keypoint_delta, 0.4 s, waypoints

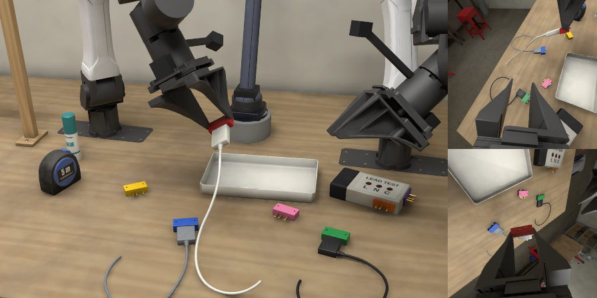R -20 385 834, 43 83 -35, 83 -52 -22, 39. L 155 373 759, -74 61 -29, -8 35 93, 36. Camera 554, -1 47 88, 100 2 0

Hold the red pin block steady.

R460513495561481519543469535 L466486490502499557473503558
